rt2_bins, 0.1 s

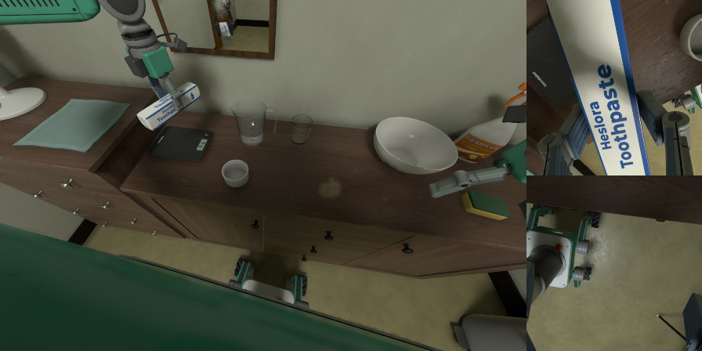R 329 -300 253, 0 0 -100, -1 -100 0, 116. L 480 377 235, 1 0 -100, -28 -96 0, 42. Base. Head 14 55. Camera 112 20 525, 55 14 -83, 24 -97 0

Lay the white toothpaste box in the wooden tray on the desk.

0 128 128 128 128 128 128 0 122 112 134 128 127 117 174 128 128 128 128 128
